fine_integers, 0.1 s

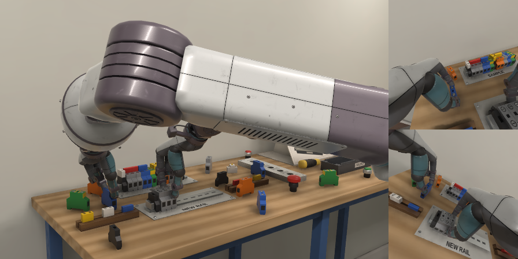R 760 384 55, 3 6 -100, 99 11 4, 19, tips 21 29 153, 23 82 155, 9 54 84. L 827 531 51, 9 -34 -94, -98 -20 -2, 18, tips 22 -31 153, 23 -84 154, 9 -56 79. Camera -262 860 451, 86 -46 -20, -47 -88 2
76033,38367,5544,-20862,-23284,-996,1927,2069,2872,15325,2279,8230,15507,869,5450,8395,82692,53122,5117,22462,-18394,4221,1817,2204,-3118,15263,2273,-8382,15409,897,-5567,7868

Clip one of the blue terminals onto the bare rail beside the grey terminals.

76065,38296,5447,-20862,-23280,-994,1971,2069,2791,15327,2278,8332,15511,863,5455,8441,82693,53109,5079,22463,-18396,4219,304,2387,-4822,14858,2470,-6902,15020,900,-5571,7860
